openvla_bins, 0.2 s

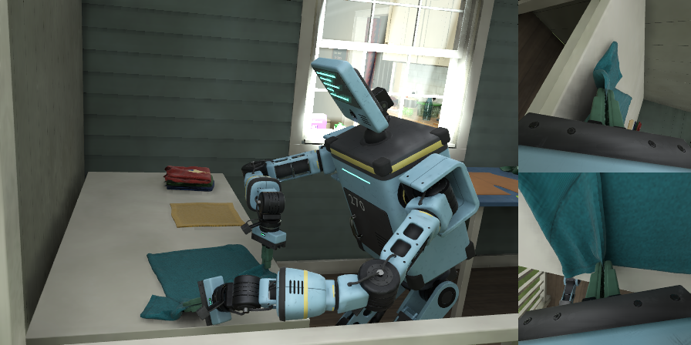R 23 295 1554, -7 97 25, -67 -23 71, 2. L -184 352 1267, -75 31 58, -24 -95 21, 3. Base. Camera 1514, 8 -96 -26

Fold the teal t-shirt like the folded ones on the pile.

130 120 124 128 128 128 2 128 128 128 128 128 128 6 128 128 128
